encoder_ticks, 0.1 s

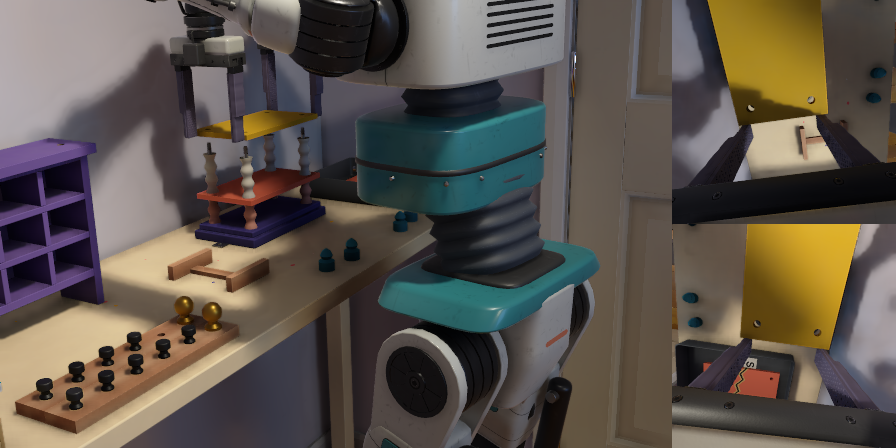R joints 92 32 -84 70 90 -97 -62, 567 -220 208, -1 1 -100, 99 17 -1, 94. L joints 106 9 -106 70 110 -83 -23, 524 28 208, 0 0 -100, -99 -17 0, 94. Torso joints 394. Base. Camera -673 1049 510, 64 -71 -29, -75 -66 -4
3094,2415,1091,2849,3069,942,1347,94,3253,2152,837,2848,3297,1109,1792,94,394,0,0,2048

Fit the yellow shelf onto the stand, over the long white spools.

3080,2418,1093,2857,3066,959,1349,94,3241,2154,835,2856,3287,1129,1801,94,394,0,0,2048
